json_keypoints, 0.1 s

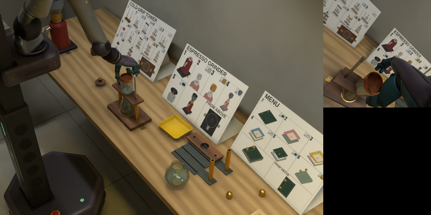R 374 -244 231, 1 -3 -100, 100 2 1, 71, tips 15 4 124, 24 90 125, 7 90 126, -10 40 63, -21 40 57. Base. Camera -399 -1582 1377, 44 61 -65, 81 -59 0
{"arm": {"points": [373.1, -240.5, 350.5, 328.6, -244.3, 230.1, 419.7, -242.8, 230.9], "thumb": [15.1, 3.6, 124.3], "index": [24.0, 89.5, 125.5], "middle": [6.6, 89.8, 125.6], "ring": [-9.7, 40.4, 63.4], "little": [-21.5, 39.5, 57.4]}, "base": [0.0, 0.0, 0.000]}

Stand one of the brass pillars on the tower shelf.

{"arm": {"points": [373.6, -242.0, 381.8, 329.3, -245.3, 261.5, 419.8, -244.7, 262.2], "thumb": [15.2, 4.5, 124.3], "index": [24.0, 89.4, 125.5], "middle": [6.6, 89.9, 125.6], "ring": [-9.7, 40.4, 65.4], "little": [-21.5, 39.5, 58.7]}, "base": [0.0, -0.1, 0.000]}
